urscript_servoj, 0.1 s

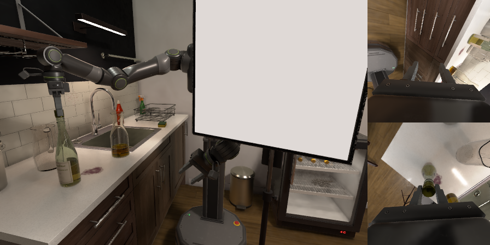R joints 57 45 46 31 -110 -158, 626 -537 1219, 0 0 -100, -63 -78 0, 32. L joints 34 -7 53 43 -86 17, 548 -38 971, -14 -71 -69, 20 -70 68, 55. Torso joints 936. Camera 1213 131 1359, -94 -26 -24, -26 96 -1
servoj([0.9899, 0.7855, 0.8072, 0.5460, -1.9279, -2.7557]) # right
rq_move(181) # right
servoj([0.5979, -0.1236, 0.9231, 0.7504, -1.5039, 0.2919]) # left
rq_move(128) # left
set_torso([0.936])

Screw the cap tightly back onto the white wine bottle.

servoj([0.9858, 0.7826, 0.8001, 0.5440, -1.9169, -2.7586]) # right
rq_move(255) # right
